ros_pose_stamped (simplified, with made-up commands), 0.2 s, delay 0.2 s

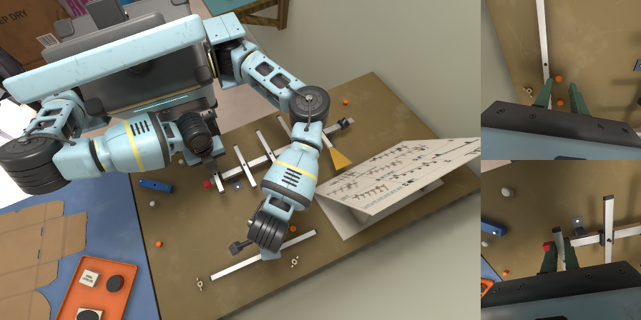R 350 83 131, 1 0 -100, -10 99 -1, 14. L 618 178 88, -1 0 -100, -99 15 1, 32. Base. Camera 664 148 779, -42 4 -91, 29 95 -9
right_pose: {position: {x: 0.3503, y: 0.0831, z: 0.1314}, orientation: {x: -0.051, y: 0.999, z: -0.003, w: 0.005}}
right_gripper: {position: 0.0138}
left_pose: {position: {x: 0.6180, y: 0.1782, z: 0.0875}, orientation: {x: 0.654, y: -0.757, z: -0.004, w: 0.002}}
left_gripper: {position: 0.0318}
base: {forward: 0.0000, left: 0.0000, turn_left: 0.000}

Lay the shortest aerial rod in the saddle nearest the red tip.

right_pose: {position: {x: 0.3461, y: 0.0871, z: 0.1274}, orientation: {x: -0.054, y: 0.999, z: 0.000, w: 0.004}}
right_gripper: {position: 0.0000}
left_pose: {position: {x: 0.6566, y: 0.1293, z: 0.0652}, orientation: {x: 0.731, y: -0.683, z: -0.001, w: -0.002}}
base: {forward: 0.0000, left: 0.0001, turn_left: 0.000}
